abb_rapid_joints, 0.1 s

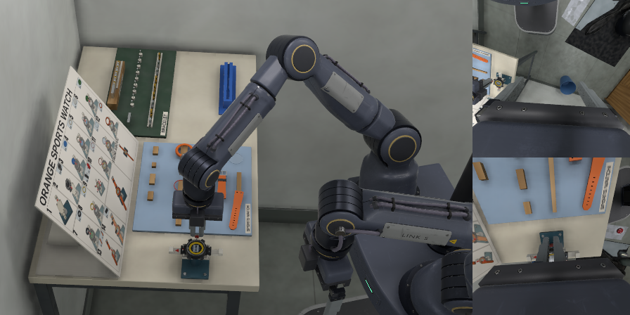R joints 2 47 20 81 -39 65 -41, 546 -131 68, 0 0 -100, -97 26 0, 8. L joints -20 8 0 86 -19 93 19, 399 198 321, 0 0 -100, 0 100 0, 110. Torso joints 540. Base. Camera 763 766 1384, -21 -63 -75, -97 25 6
T_ROB_R: MoveAbsJ [1.5,47.1,20.3,80.9,-38.8,64.7,-41.3], vmax, fine, tool0;
T_ROB_R: g_MoveTo 8.1;
T_ROB_L: MoveAbsJ [-19.7,7.8,-0.5,86.3,-18.8,92.6,19.5], vmax, fine, tool0;
T_ROB_L: g_MoveTo 110.0;
Set_torso [540.0];
Set_base [0.0,0.0,0.0];

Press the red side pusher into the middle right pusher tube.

T_ROB_R: MoveAbsJ [1.6,47.0,20.3,81.1,-38.8,64.7,-41.2], vmax, fine, tool0;
T_ROB_R: g_MoveTo 6.7;
